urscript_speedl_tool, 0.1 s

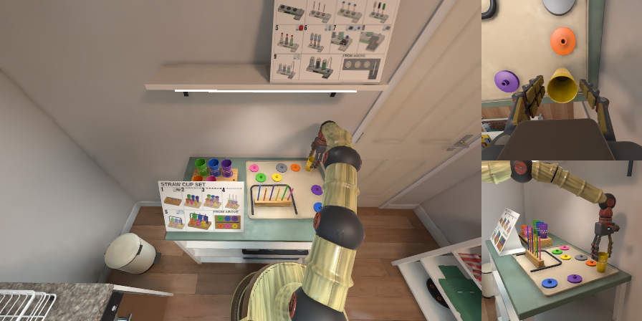R 488 823 727, 0 100 0, 5 0 100, 80. Base. Camera 916, 0 75 67, 100 0 0

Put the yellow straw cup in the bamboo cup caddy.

speedl(in_tool([0.000, 0.000, 0.000, 0.00, 0.00, 0.00]), a=5)
rq_move(155)
set_base([0.000, 0.000, 0.00])
